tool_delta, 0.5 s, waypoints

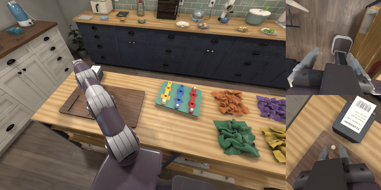R -459 650 684, -27 89 37, 81 0 58, 36. L -415 566 -226, 0 100 0, 21 0 98, 94. Base. Head -78 51. Camera 752, 0 78 62, 100 0 0

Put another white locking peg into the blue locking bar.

R502496510500501498500 L499500500 B500500500
